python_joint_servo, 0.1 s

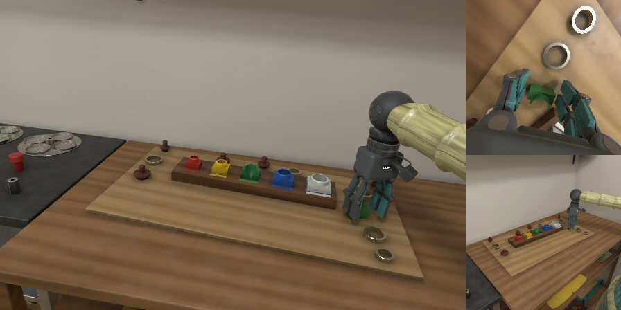R joints 130 67 55 95 -75 -92 -1, 716 -531 48, 0 0 -100, -41 91 0, 60. Torso joints 413. Base. Camera 15 -314 461, 90 13 -42, 18 -98 7
arm.servo_j([2.274, 1.164, 0.965, 1.652, -1.314, -1.605, -0.013])
arm.gripper.move(0.060)
torso.move(0.413)
base.move(0.000, 0.000, 0.000)

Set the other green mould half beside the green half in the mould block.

arm.servo_j([2.272, 1.165, 0.962, 1.654, -1.316, -1.599, -0.011])
